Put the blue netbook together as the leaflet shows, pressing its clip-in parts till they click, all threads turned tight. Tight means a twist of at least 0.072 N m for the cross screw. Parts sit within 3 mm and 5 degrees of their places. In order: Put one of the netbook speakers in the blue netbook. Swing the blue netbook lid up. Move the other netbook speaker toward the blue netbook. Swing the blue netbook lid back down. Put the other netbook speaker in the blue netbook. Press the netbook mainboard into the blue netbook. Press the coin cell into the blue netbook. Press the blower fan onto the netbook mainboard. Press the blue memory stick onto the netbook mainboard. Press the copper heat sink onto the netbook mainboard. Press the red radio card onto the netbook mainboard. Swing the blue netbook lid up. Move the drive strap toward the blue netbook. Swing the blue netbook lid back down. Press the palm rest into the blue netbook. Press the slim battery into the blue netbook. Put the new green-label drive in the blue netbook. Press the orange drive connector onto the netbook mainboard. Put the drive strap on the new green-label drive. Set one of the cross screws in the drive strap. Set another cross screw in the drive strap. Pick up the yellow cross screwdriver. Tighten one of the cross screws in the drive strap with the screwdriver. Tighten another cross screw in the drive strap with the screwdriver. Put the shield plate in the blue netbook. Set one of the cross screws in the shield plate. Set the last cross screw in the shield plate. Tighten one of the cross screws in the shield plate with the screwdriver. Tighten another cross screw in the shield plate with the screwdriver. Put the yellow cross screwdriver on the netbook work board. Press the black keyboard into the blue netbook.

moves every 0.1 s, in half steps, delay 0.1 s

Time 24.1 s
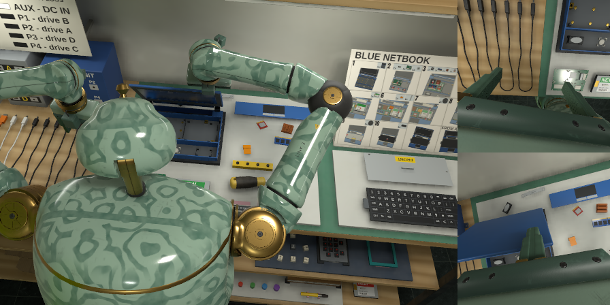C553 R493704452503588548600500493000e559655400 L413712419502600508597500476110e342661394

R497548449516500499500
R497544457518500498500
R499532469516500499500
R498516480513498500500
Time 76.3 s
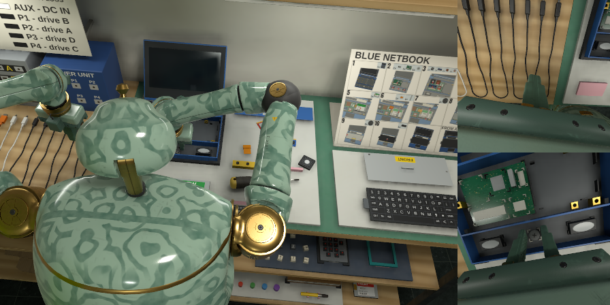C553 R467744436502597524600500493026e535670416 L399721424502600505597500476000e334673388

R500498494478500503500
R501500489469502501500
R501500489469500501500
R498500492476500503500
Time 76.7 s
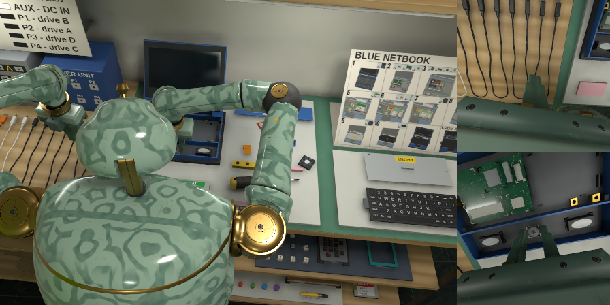C553 R467744435501600508600500493026e536671416 L399722424502600505597500476000e334673388

R499498496488500502500
hold
hold
R502500499500500500500
hold
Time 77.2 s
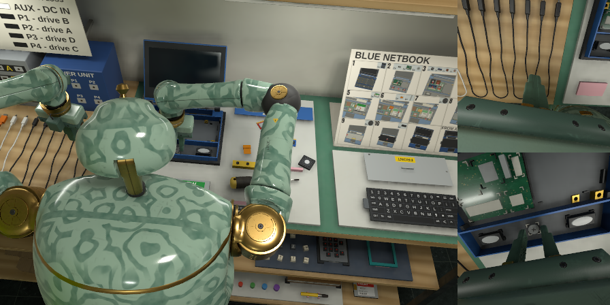C553 R467744434500600500600500493026e535673417 L399722424502600505597500476000e334673388

R500500500500500500474
hold
hold
hold
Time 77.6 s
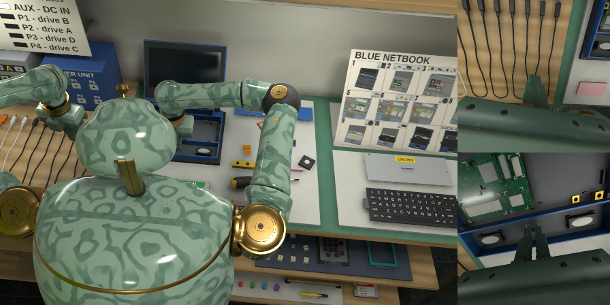C553 R467744434500600500600500493000e535673417 L399722424502600505597500476000e334673388

hold
R501502497
R501504497499500498500
R502508499
R500510500
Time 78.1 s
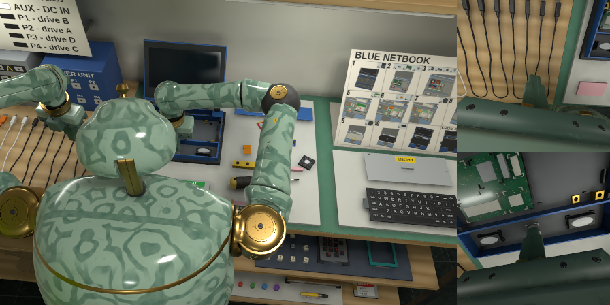C553 R467745434501600500600499493000e535673417 L399722424502600505597500476000e334673388

R500510500
R499512498
R499516498
R499520498
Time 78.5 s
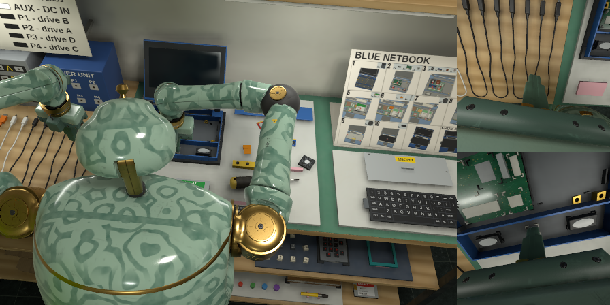C553 R467746434500600500600500493000e535674417 L399721424502600505597500476000e334673388

R500498500
hold
hold
hold
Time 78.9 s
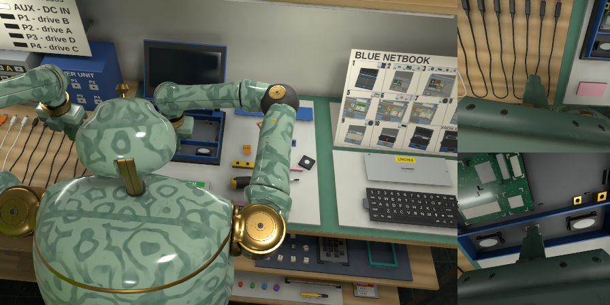C553 R467746434501600499600499493000e535674417 L399722424502600505597500476000e334673388

hold
hold
R499496498
R499494498
hold
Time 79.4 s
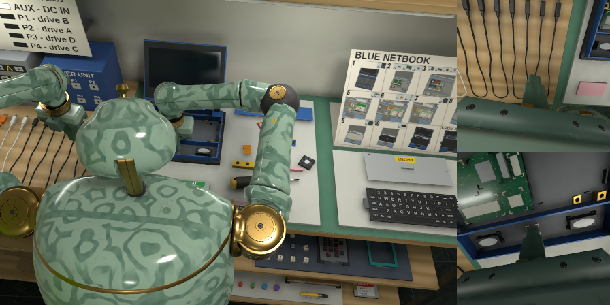C553 R467746434501600500600499493000e535674417 L399722424502600505597500476000e334673388

hold
R502498499
hold
R500498500500500500540
R500490500500500500540
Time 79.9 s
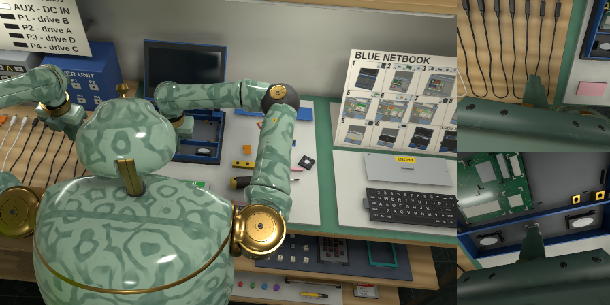C553 R467745434501600500600499493000e535673417 L399722424502600505597500476000e334673388

R501480497500500500540
R504462499500502500523
R512448498
R541452496500506500500
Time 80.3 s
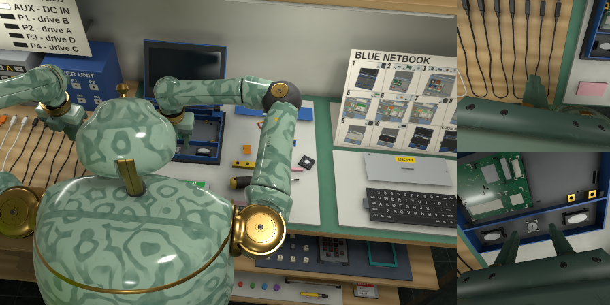C553 R468738434500600500600499492054e536669415 L399722424502600505597500476000e334673388

R572466494500510500500
R605484495500514500500
R625494492500518500500
R631500491500520500500
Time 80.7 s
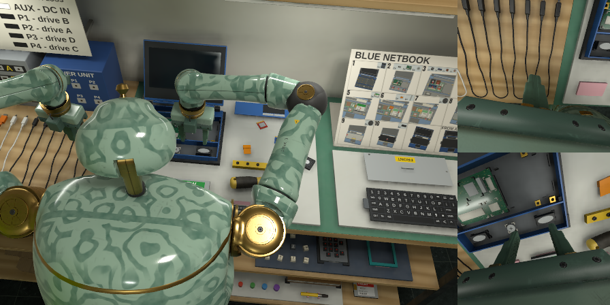C553 R488734433500600500598500482054e555665408 L399722424502600505597500476000e334673388

R633500490499520498500
R633500490499520498500
R634500492499520498500
R634502492499518498500
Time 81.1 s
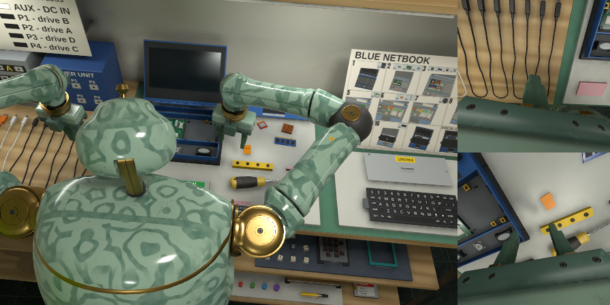C553 R516733431499600500595501468054e576668392 L399722424502600505597500476000e334673388

R636500491499518498500
R635500489499520498500
R635502489499520498500
R634502492499520498500
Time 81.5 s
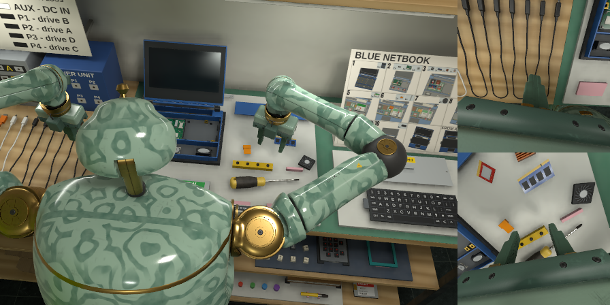C553 R544734430499600501590501455054e590675374 L399722424502600505597500476000e334673388

R627504492499518498500
R605514493499516498500
R578526495499512498500
R545528496
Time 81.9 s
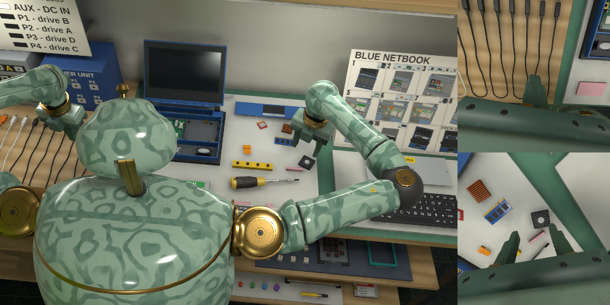C553 R566736428499600500584501446054e596681362 L399721424502600505597500476000e334673388

R518524497
R504514499
hold
hold
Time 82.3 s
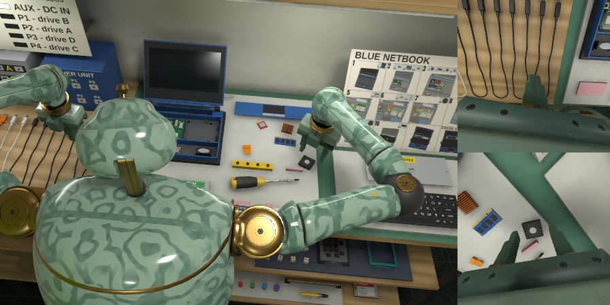C553 R568740428500600500584500445054e596682361 L399722424502600505597500476000e334673388

hold
R495508497
R492518496
R489530493
R489536493
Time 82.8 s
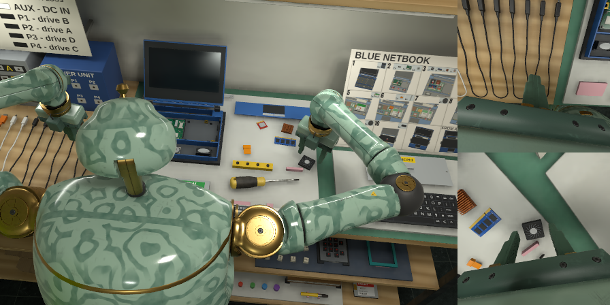C553 R567743428500600500584500445054e596683361 L399722424502600505597500476000e334673388

R494528495500498500500
R497516497
hold
hold
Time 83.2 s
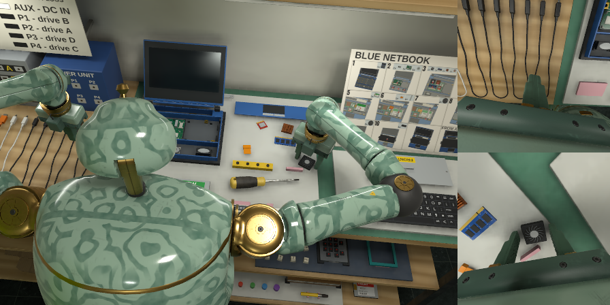C553 R566748427500600500584500446054e596684362 L399722424502600505597500476000e334673388

hold
R500500500500500500460
R500500500500500500460
R500498500500500500460
R500498500500500500490
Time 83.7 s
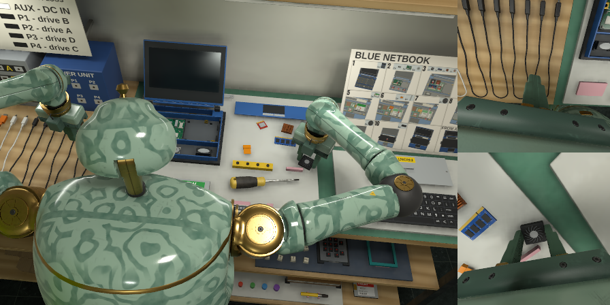C553 R566748427500600500584500446039e596684362 L399722424502600505597500476000e334673388

R500494500500500500490
R499484498500500500490
R499468498
R496450499
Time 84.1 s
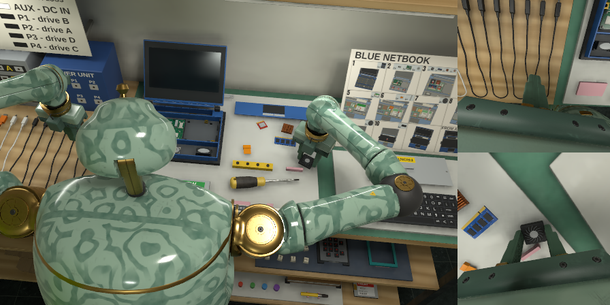C553 R566746427500600500584500446039e596684362 L399722424502600505597500476000e334673388

R476446505500498500500
R448458514500494500500
R419474523500490500500
R394488531500488500500
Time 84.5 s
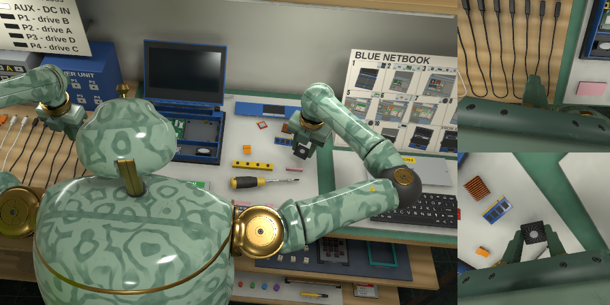C553 R558736429500600500586500448039e595680365 L399721424502600505597500476000e334673388

R378496534500486500500e454466588
R375500535501484502500e442468591
R375500535501484502500e434472590
R375500537501484502500
